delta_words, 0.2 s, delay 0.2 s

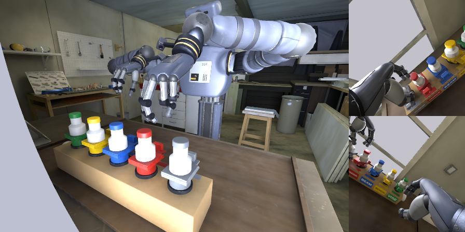R -192 91 620, -16 95 -29, -48 -33 -81, 44, tips 15 17 125, 23 76 126, 6 76 126, -10 40 66, -21 39 59. L -31 100 342, -5 100 -6, 63 7 78, 41, tips 15 -18 124, 24 -74 126, 6 -74 125, -10 -40 62, -22 -40 57. Base. Camera 321, 0 29 96, 100 0 0

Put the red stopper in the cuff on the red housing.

R right 1 tipaway 0 open 1t500500500i500500500r500500500l500500499 L right 86 up 15 away 55 tipnear 9 ccw 6 tipleft 6 close 1t500499500i500500500m500500500r500500503l500500503 B500500500
